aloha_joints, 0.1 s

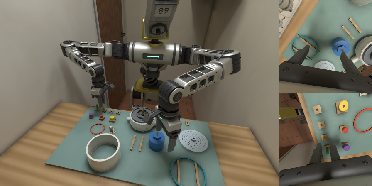R joints 112 78 -125 141 -97 78 -28, 275 -272 75, 0 0 -100, 100 -1 0, 22. L joints 104 21 -109 75 -74 81 -10, 523 101 142, 0 0 -100, -87 -48 0, 92. Torso joints 393. Base. Camera 915 73 583, -83 -15 -53, -19 98 1
[1.819, 0.359, -1.895, 1.308, -1.284, 1.414, -0.177, 0.84, 1.953, 1.370, -2.176, 2.457, -1.702, 1.369, -0.482, 0.20, 0.393, 0.000, 0.000, 0.000]

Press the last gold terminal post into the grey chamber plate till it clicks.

[1.819, 0.358, -1.895, 1.307, -1.284, 1.414, -0.177, 0.84, 1.931, 1.364, -2.186, 2.456, -1.729, 1.350, -0.472, 0.16, 0.393, 0.000, 0.000, 0.000]
